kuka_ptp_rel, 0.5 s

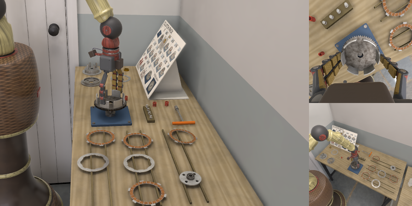R joints 22 19 34 95 0 32 3, 526 -201 914, 0 0 -100, -42 -91 0, 114. Torso joints 279. Base. Camera 556 -1539 1544, 10 89 -44, 99 -8 6

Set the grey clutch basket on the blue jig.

PTP_REL {A1 -0.02, A2 0.48, A3 0.27, A4 -0.18, A5 0.01, A6 -0.58, A7 0.01}
GRIP(105.0)
